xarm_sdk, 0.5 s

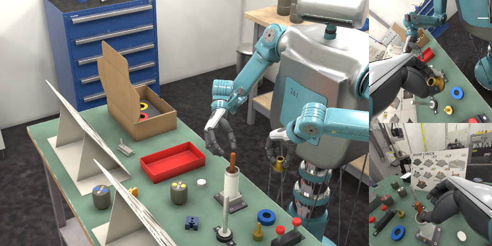R 450 8 205, -5 75 -66, 100 7 0, 36, tips 15 21 124, 22 72 125, 4 72 125. L 386 188 249, -1 1 -100, -10 100 1, 18, tips 15 -28 124, 22 -62 125, 4 -61 126. Base. Camera 1166 971 1049, -43 -73 -53, -86 51 -1
right.set_servo_cartesian([449.6, 7.6, 204.8, 179.8, -49.0, 94.1])
right.set_gripper_position(317)
right.move_thumb(14.8, 21.3, 124.0)
right.move_index(21.5, 72.0, 125.2)
right.move_middle(3.9, 72.1, 125.4)
left.set_servo_cartesian([385.6, 188.2, 248.8, 179.5, -0.3, -174.4])
left.set_gripper_position(162)
left.move_thumb(15.2, -28.2, 124.5)
left.move_index(21.6, -61.8, 125.4)
left.move_middle(4.3, -61.2, 125.5)
base.move(0.0, 0.0, 0.0)

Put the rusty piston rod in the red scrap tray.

right.set_servo_cartesian([448.9, 22.3, 190.8, 179.8, -49.0, 94.1])
right.set_gripper_position(287)
right.move_thumb(14.8, 24.3, 124.0)
right.move_index(21.5, 70.0, 125.2)
right.move_middle(3.9, 69.1, 125.4)
left.set_servo_cartesian([385.5, 188.2, 249.4, 179.5, -0.2, -174.4])
left.set_gripper_position(31)
left.move_thumb(17.6, -40.0, 121.3)
left.move_index(20.7, -52.6, 122.3)
left.move_middle(4.5, -58.8, 124.7)
base.move(-0.1, -0.1, 0.0)
